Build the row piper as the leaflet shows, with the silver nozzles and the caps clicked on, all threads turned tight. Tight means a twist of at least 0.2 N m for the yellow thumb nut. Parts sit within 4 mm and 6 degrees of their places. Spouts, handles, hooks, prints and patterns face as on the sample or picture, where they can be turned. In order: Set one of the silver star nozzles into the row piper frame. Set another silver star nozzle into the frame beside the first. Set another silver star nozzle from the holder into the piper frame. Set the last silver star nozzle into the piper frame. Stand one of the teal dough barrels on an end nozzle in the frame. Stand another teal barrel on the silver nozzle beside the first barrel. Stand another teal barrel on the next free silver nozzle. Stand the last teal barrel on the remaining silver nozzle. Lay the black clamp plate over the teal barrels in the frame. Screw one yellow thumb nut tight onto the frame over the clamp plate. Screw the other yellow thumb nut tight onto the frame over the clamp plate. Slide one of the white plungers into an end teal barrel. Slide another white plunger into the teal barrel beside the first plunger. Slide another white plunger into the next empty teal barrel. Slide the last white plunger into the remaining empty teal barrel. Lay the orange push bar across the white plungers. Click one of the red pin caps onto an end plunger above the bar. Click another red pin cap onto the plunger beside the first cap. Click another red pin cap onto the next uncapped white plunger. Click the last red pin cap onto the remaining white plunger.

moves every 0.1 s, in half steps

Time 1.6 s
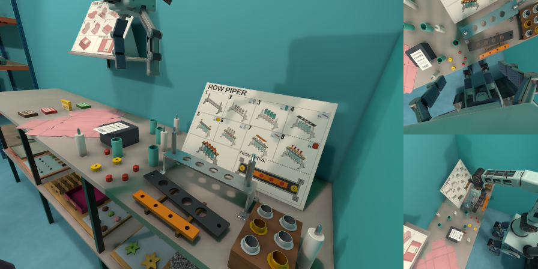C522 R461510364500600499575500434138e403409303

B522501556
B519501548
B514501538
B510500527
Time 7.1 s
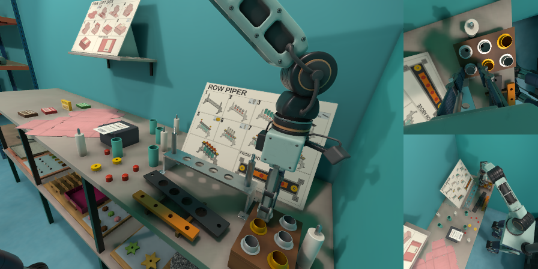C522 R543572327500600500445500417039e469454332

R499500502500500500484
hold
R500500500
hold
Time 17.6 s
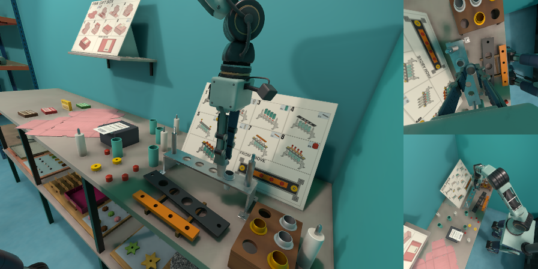C522 R518553350500600500445500417026e445434341

R481504574
R485508553
R493510530
R497510514
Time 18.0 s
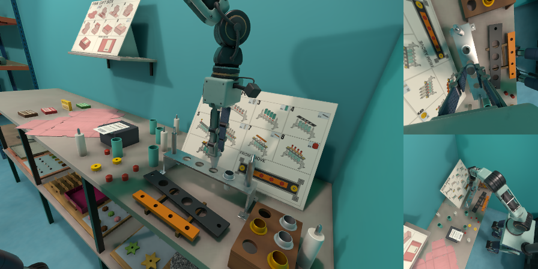C522 R515555360500600500445500417026e443435346

R500508504
R499506502
R500502500
hold
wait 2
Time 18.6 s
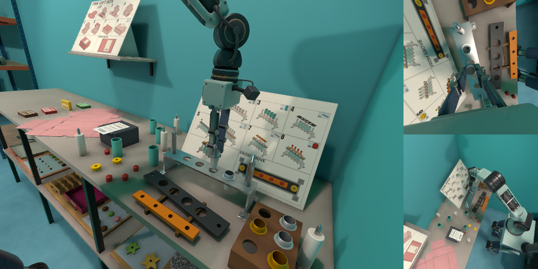C522 R515556361500600500445500417026e443436346

hold
R500512500
R501526498
R501534498
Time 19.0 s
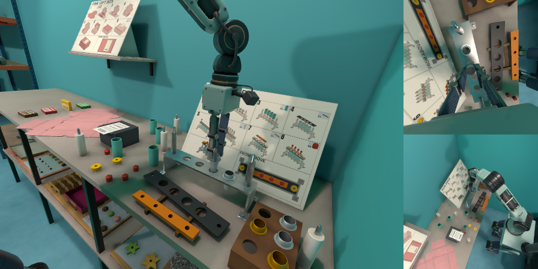C522 R515560360500600500445500417026e445437347

R500534500
R498532499
R500530500
R500522500
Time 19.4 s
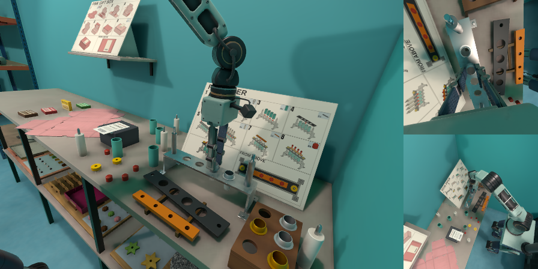C522 R515567360500600500445500417026e447441348

R500514500
R500506500
R500504500
hold
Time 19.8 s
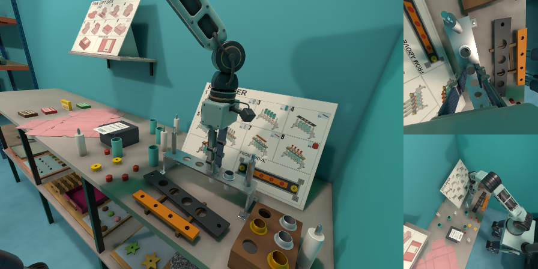C522 R515568360500600500445500417026e448442348

hold
hold
R500500500500500500512
hold
hold
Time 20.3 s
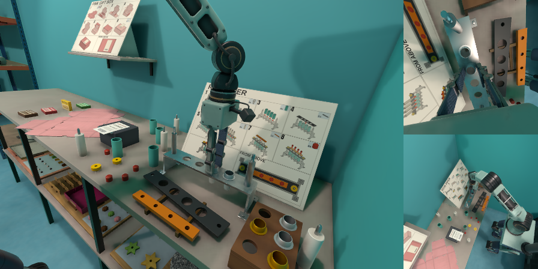C522 R515568360500600500445500417039e448442348

hold
R500490500
R500474500
R501452498
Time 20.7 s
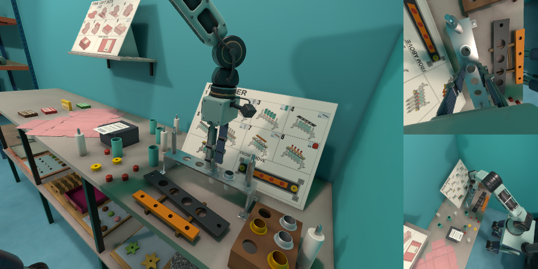C522 R515564360500600500445500417038e447440348

R505430496
R512416486e478470486
R522410476
R536424463499500502500
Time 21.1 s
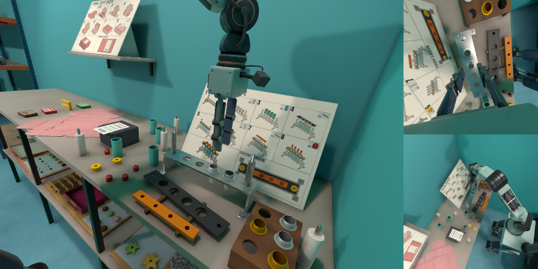C522 R519546357501600500445501417038e442434344

R552442446
R562470436
R568492430
R568512428
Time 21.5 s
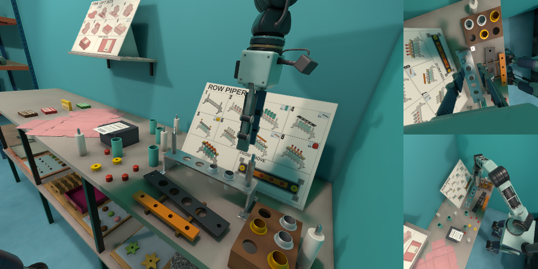C522 R532541342499600500445500417038e450435338

R568524430
R567534431
R563542434
R557550440
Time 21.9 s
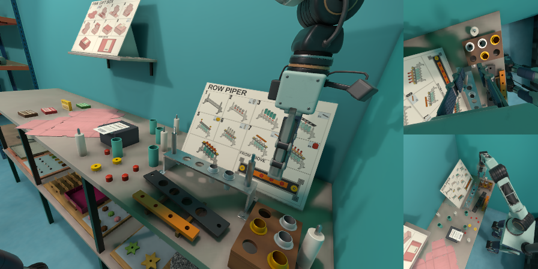C522 R546549327499600500444499417038e463445332

R552560446
R537564461
R521556477
R510540490
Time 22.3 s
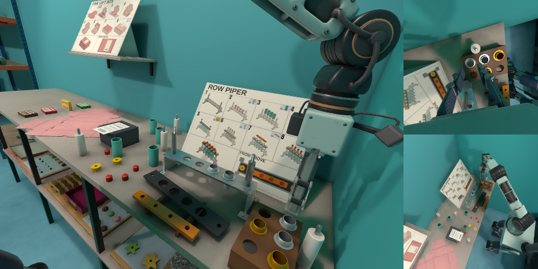C522 R553561320499600500444500417038e473456327

R504526497
R502516501
R500510500
R500504500
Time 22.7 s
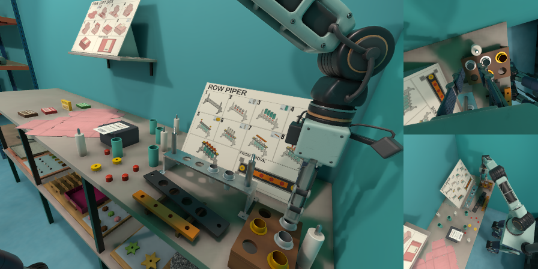C522 R553565320500600500444500417038e474458327

hold
hold
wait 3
R500514500
R500526500
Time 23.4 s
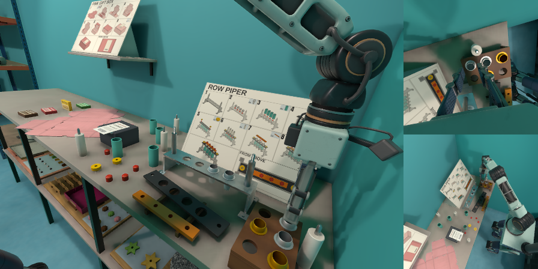C522 R553567320500600500444500417038e474458327

R500530500
R500526500
R500518500
R500512500
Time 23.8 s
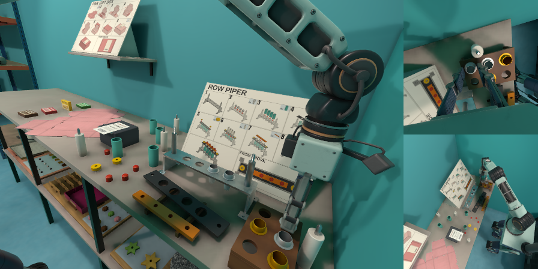C522 R553571320500600500444500417038e475461327

R500506500
R500504500
R500502500500500500485
hold
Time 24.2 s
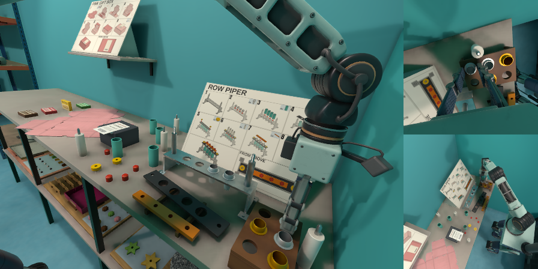C522 R553572320500600500444500417035e476462327

hold
hold
R500498500500500500494
R500482500
